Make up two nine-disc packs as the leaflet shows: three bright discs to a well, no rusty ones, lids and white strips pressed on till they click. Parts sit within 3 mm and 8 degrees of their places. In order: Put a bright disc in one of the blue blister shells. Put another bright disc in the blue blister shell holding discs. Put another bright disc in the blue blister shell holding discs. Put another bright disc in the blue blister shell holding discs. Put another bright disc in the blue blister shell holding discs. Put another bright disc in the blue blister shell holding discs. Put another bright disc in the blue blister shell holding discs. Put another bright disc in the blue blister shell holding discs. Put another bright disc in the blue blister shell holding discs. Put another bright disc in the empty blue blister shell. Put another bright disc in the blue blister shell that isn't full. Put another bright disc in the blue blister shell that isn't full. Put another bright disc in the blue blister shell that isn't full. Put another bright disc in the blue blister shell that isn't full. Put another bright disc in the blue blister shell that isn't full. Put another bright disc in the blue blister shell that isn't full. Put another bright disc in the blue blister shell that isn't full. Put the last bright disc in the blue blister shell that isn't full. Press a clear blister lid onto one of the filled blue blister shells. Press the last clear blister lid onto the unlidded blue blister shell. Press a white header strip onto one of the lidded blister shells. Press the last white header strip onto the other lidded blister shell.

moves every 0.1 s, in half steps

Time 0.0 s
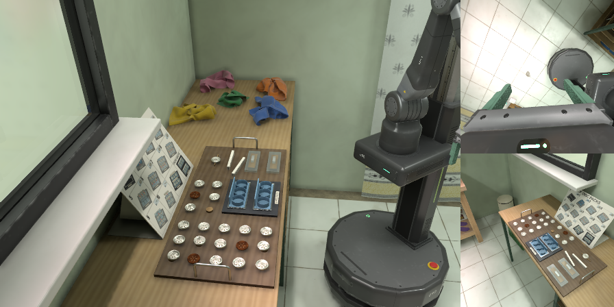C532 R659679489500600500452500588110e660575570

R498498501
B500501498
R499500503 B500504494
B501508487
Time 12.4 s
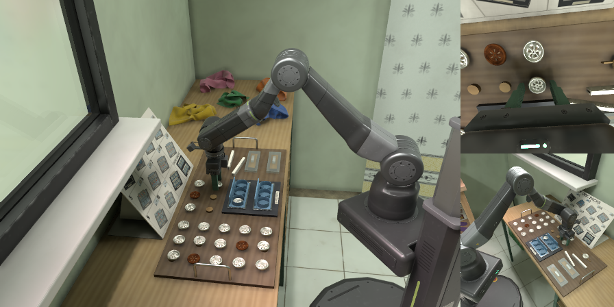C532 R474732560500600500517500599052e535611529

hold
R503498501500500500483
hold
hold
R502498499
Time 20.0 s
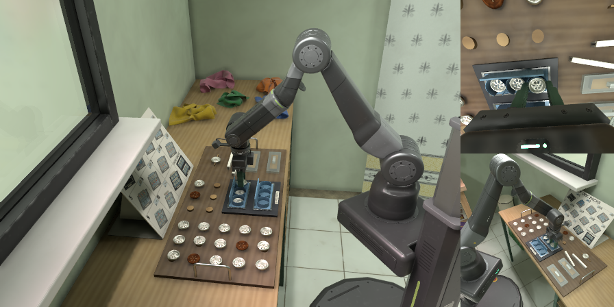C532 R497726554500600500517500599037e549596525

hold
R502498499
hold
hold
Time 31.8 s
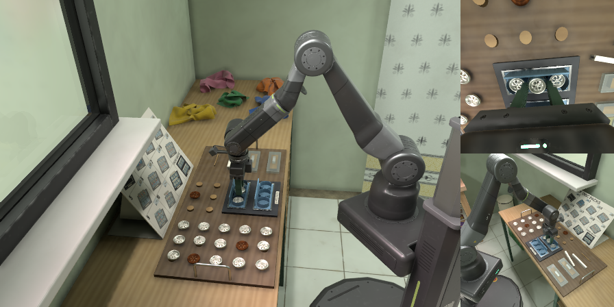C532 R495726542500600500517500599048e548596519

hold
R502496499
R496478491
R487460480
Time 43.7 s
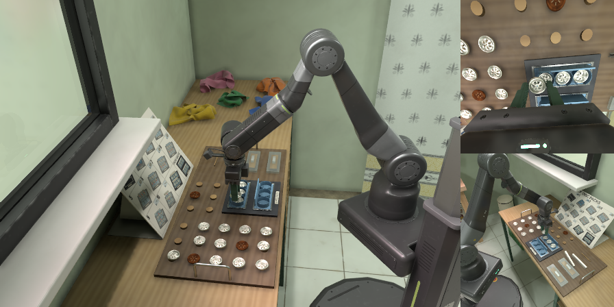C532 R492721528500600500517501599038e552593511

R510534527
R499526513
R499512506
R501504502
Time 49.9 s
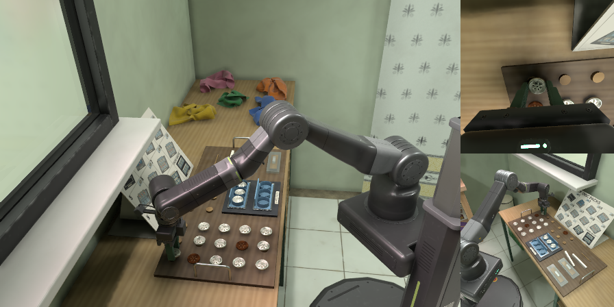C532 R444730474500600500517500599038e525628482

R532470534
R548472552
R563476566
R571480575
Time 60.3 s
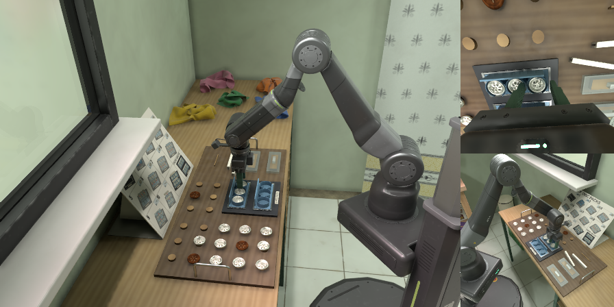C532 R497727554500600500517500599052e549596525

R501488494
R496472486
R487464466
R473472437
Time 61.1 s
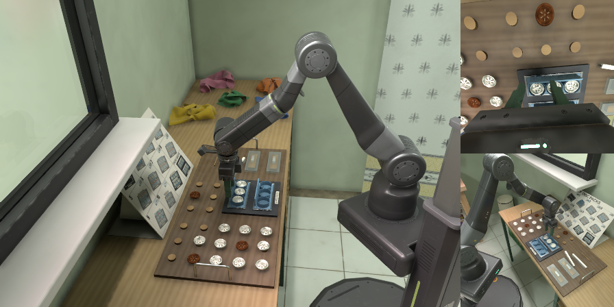C532 R485720530500600501517499599052e548595512

R448502400
R447502401
R450504402
R448506403
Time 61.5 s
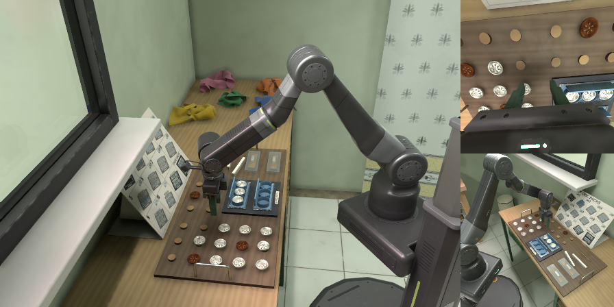C532 R473720509500600501517499599052e543601500

R450510406
R456514414
R465518432
R478524455
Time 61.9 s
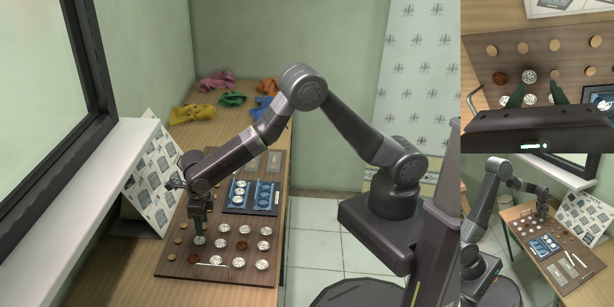C532 R464724491500600501517499599052e537608491

R487520477
R496510493
hold
hold
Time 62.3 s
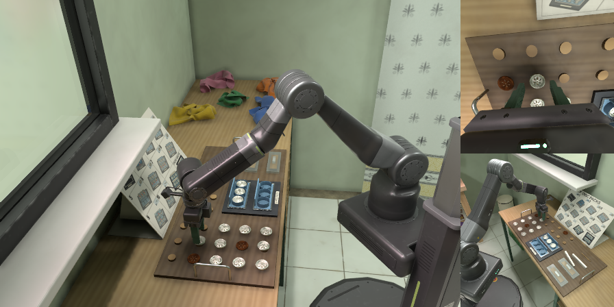C532 R462727488500600500517500599052e535611489

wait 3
R501498502
hold
hold
R501514502
R501528502
R503528501
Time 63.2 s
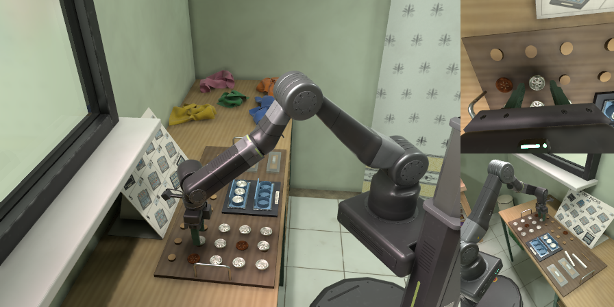C532 R462730488500600500517500599052e534613489

R503518501
hold
hold
R501498502500500500484
hold
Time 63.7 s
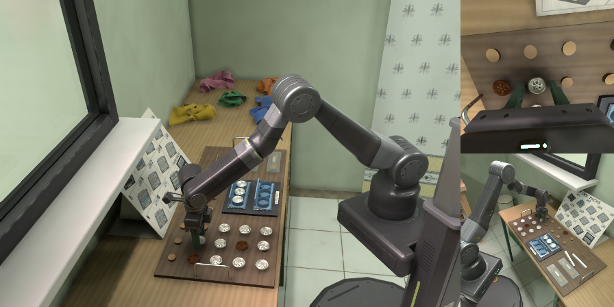C532 R462732488500600500517500599052e533614489

hold
hold
hold
hold
R503496501
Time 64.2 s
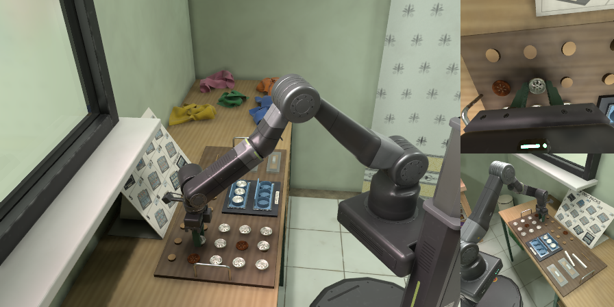C532 R462732488500600500517500599037e533614489

R512478507
R524458515
R551454534
R573462550
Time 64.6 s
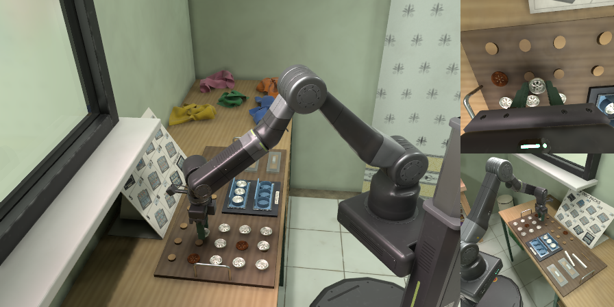C532 R467725491500600500517500599037e538607491

R588468557
R592472559
R594478563
R594482563500500500500
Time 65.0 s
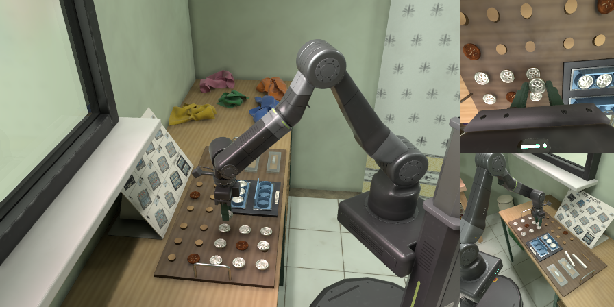C532 R486720504500600500517500599037e551594498

R592486564
R592490564
R591498565
R583506565
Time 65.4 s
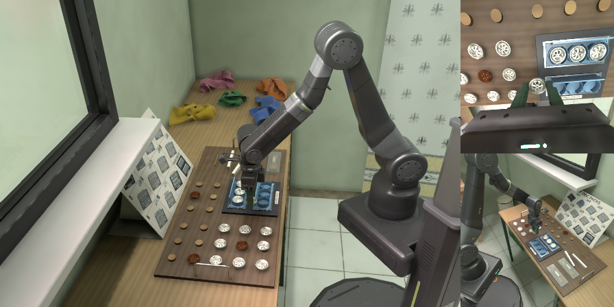C532 R506718518499600500517500599037e562586506

R562524558
R539540544
R515538526
R500528512
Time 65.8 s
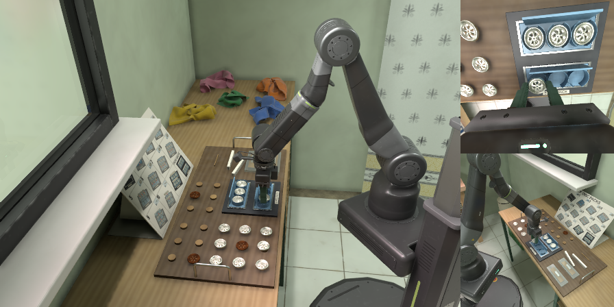C532 R515725528500600500517500599037e560587510

R498514504
hold
hold
hold
hold
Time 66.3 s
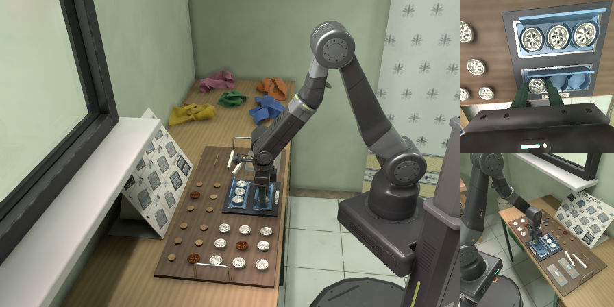C532 R515727528500600500517500599037e558588511

hold
R502498499
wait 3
R500500500500500500515
hold
hold
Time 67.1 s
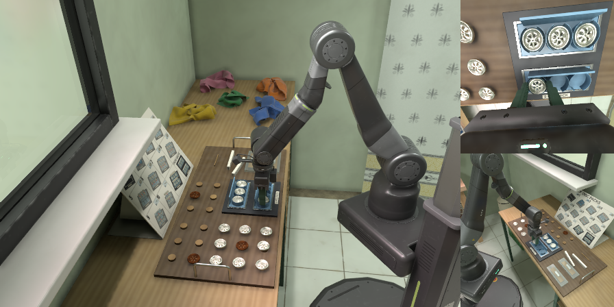C532 R515727528500600500517500599037e558588511

hold
hold
hold
R499488496
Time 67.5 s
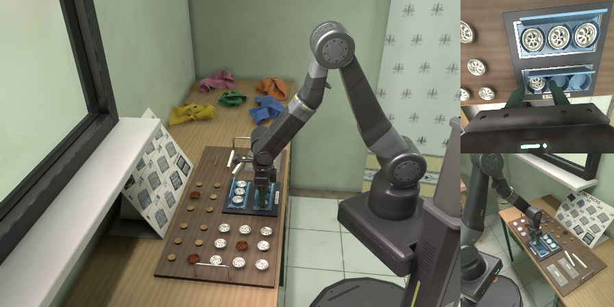C532 R515727528500600500517500599052e558588511

R496468486
R484460472
R466468460
R447482449
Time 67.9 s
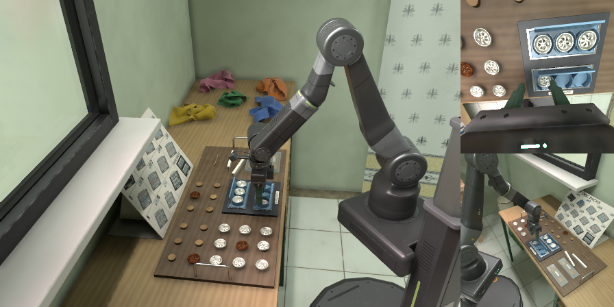C532 R510720522500600500517500599052e562586507

R434494443
R427502443
R423510445
R424516447
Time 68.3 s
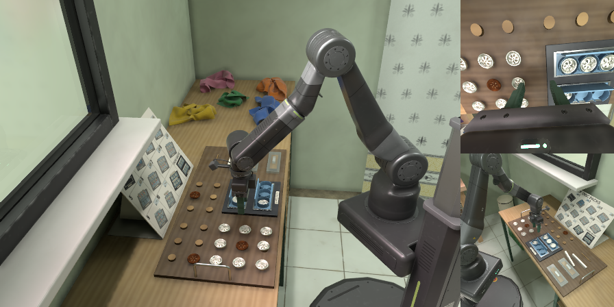C532 R495720510500600500517500599052e554591501

R431518450
R446522461
R464526474
R480520487
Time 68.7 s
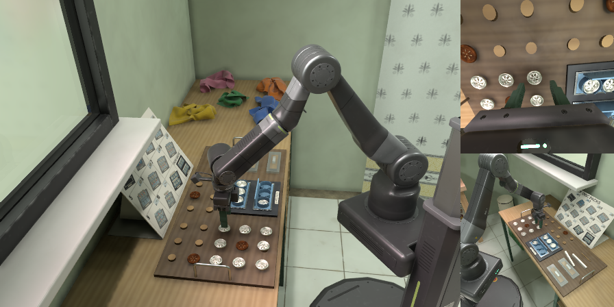C532 R482725501500600500517500599052e545599496

R492508496
hold
hold
hold
hold
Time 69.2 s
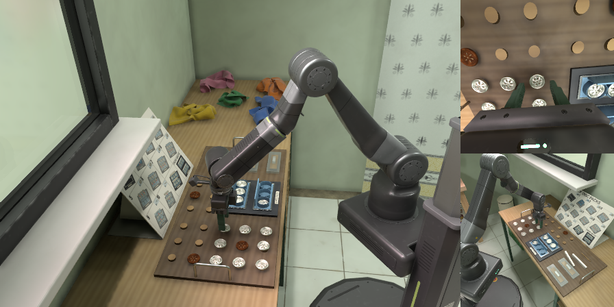C532 R481727501500600500517500599052e544600496

R502514499
R502528499
R500528500
R501518502
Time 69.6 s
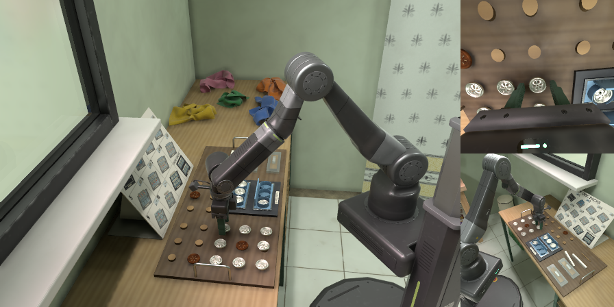C532 R481732500500600500517500599052e542602495

hold
R503502501
hold
R501500502500500500483
R501498502
hold
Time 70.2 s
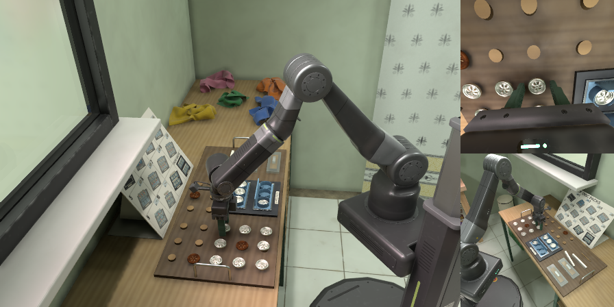C532 R481732501500600500517500599052e541603495

R502498499
hold
hold
R506488506
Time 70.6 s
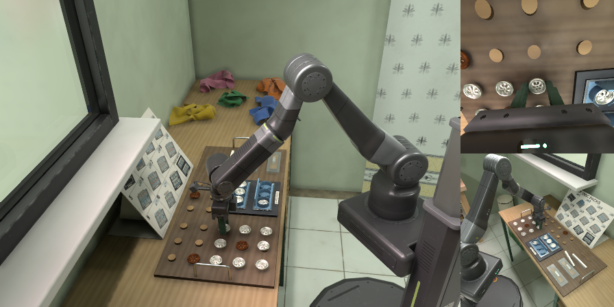C532 R481732501500600500517500599038e541603495

R515468512
R533458524
R555460543
R572466558
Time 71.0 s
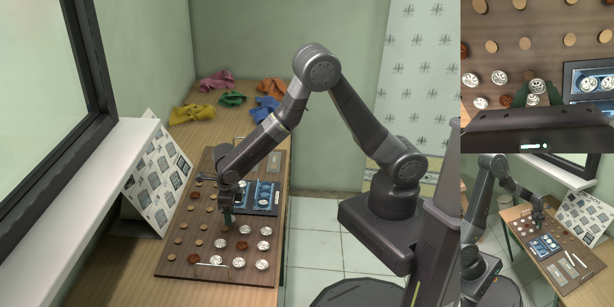C532 R488725506500600500517500599038e548596499

R582470566
R587476570
R586484573
R580492574
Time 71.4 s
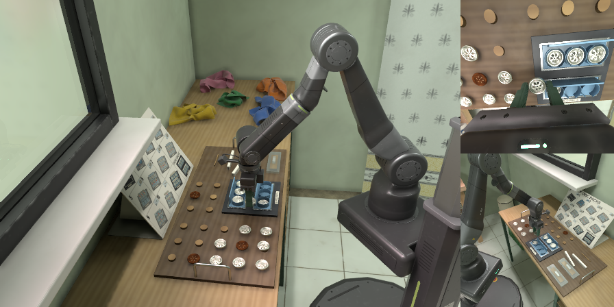C532 R506720521500600500517500599038e560587507

R573500574
R555510569
R532522560
R511528546
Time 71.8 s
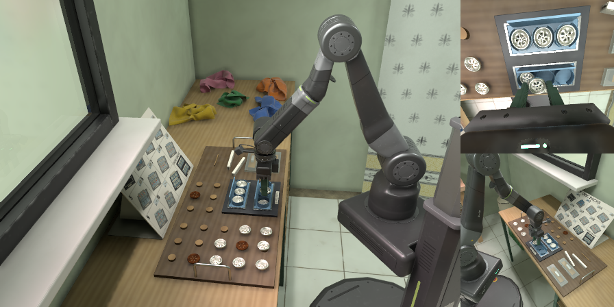C532 R517722535500600500517500599038e563586515

R500528526
R495518511
R499508503
hold
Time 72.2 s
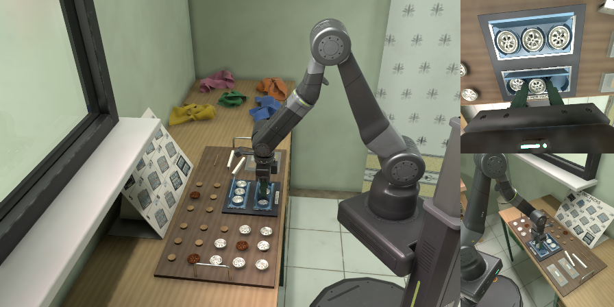C532 R517727539500600500517500599038e558588517

hold
R500498500
R500498500500500500514
hold
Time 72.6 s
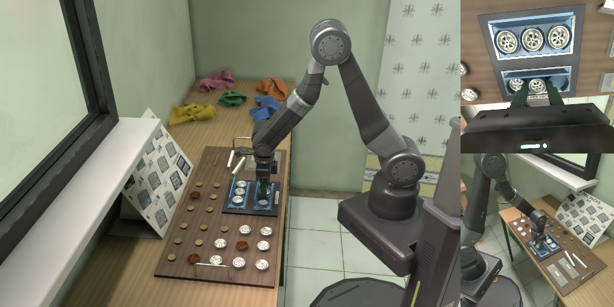C532 R517727539500600500517500599038e558588517

hold
hold
hold
hold
R499490496
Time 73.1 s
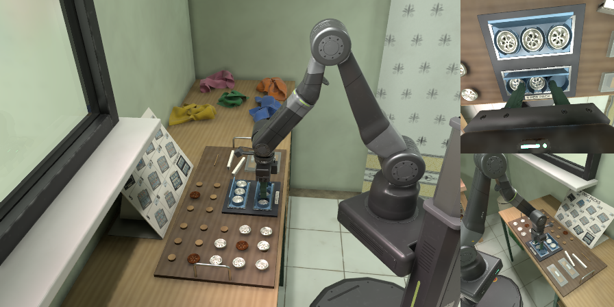C532 R517727539500600500517500599052e558588517

R497474488
R489466472
R477472450
R463480433
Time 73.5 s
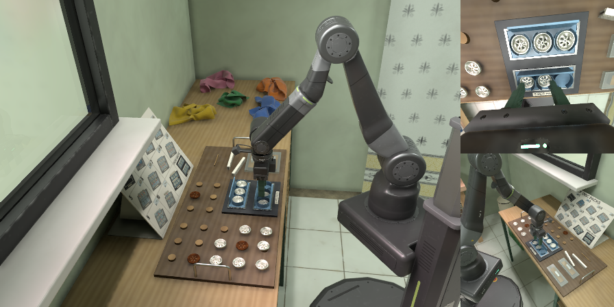C532 R514721533500600500517500599052e562586513

R452488424
R446494418
R441498414
R438502414
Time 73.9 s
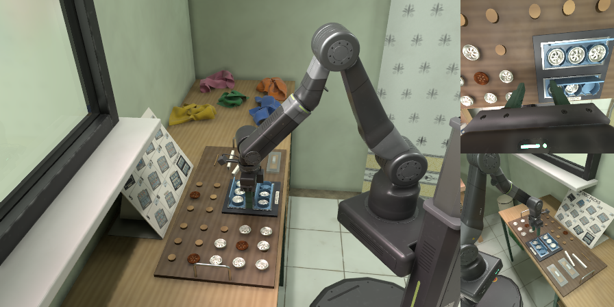C532 R502719515500600501517499599052e558588504

R438504414
R438506414
R440508415
R444512422
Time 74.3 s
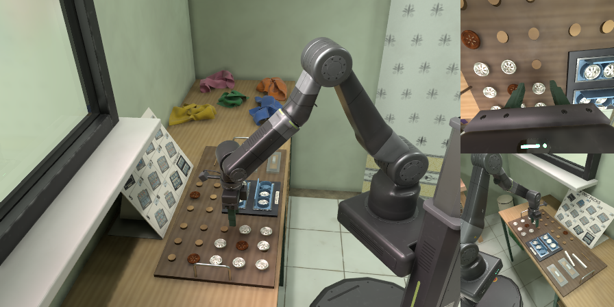C532 R488721496501600501517499599052e551594494

R449514430
R459518445
R474524464
R485520481
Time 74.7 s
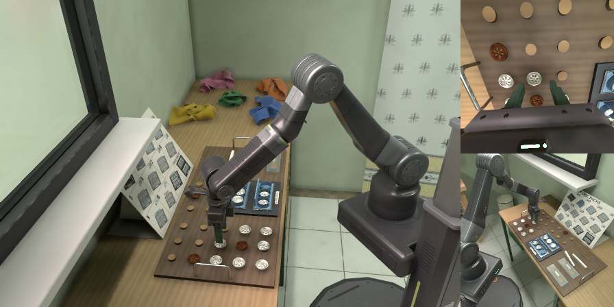C532 R479725484501600500517499599052e545601487

R495508492
hold
hold
hold
R501500502
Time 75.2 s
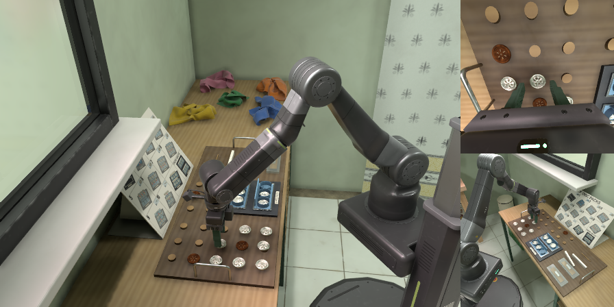C532 R478727483500600500517500599052e544602487

hold
R501500504
hold
hold
hold
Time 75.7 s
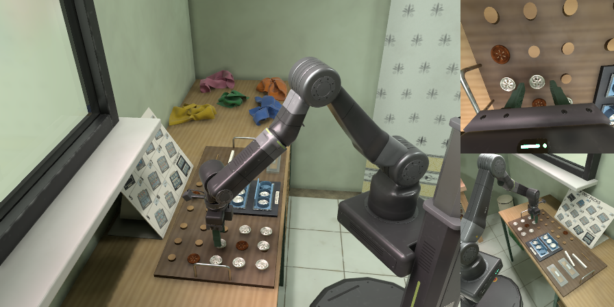C532 R478727484500600500517500599052e544603487

R503514501
R503528501
R501528502
R501518502
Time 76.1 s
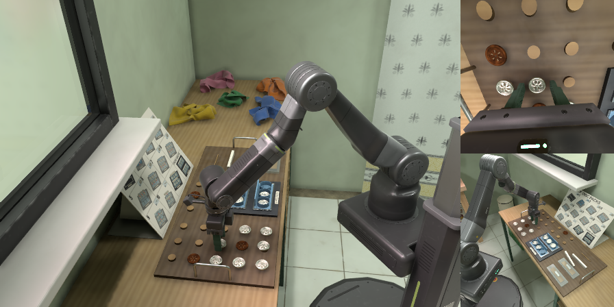C532 R478732484500600500517500599052e541605486

R501508502
hold
hold
R503498501500500500483
hold
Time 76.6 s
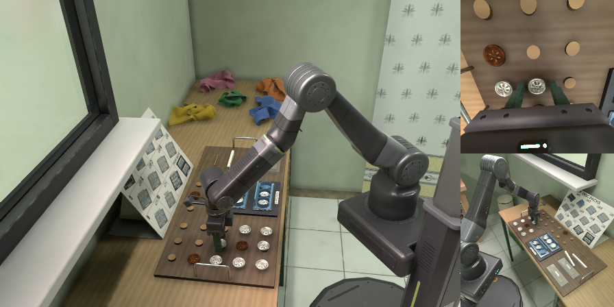C532 R478732484500600500517500599052e541606486

hold
hold
R501496502
R505482508
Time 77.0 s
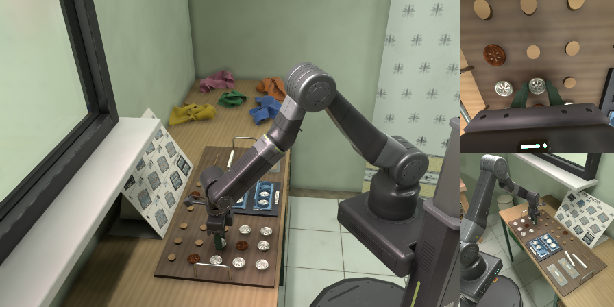C532 R478732484500600500517500599037e541605486

R515466519
R534462540
R548468559
R558474577
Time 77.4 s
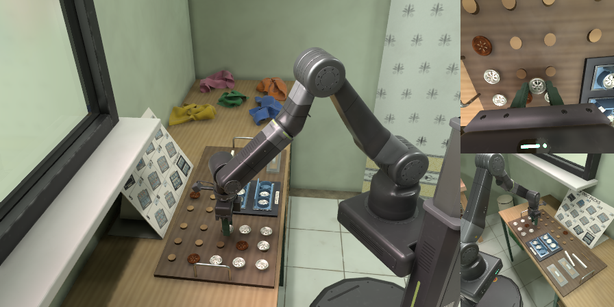C532 R486725494500600500517500599037e547598491

R563480585
R567482588
R568484589
R568486592
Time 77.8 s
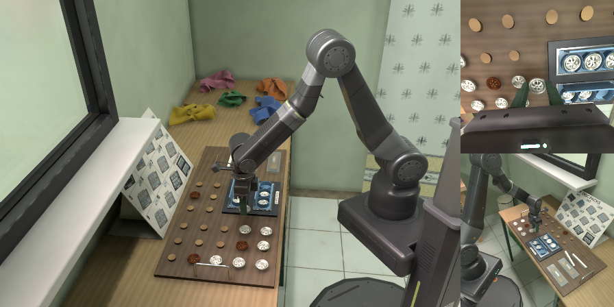C532 R500721513500600500517500599037e555590501

R568490592
R566494593
R562498594
R556502592
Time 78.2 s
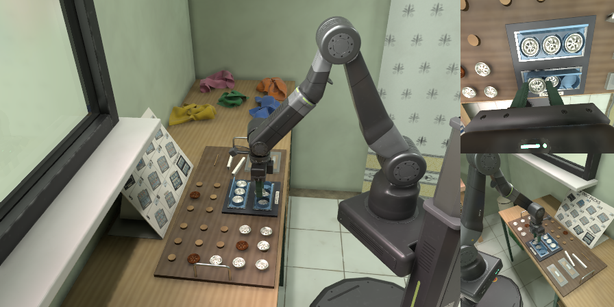C532 R514720533500600500517500599037e562586512

R547508589
R531516580
R515522567
R502524544
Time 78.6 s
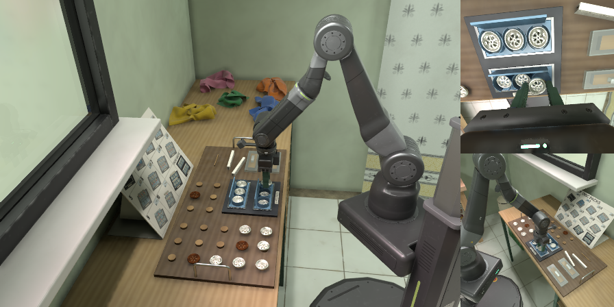C532 R519724549500600500517500599037e562587522

R497524521
R497514507
hold
hold
hold
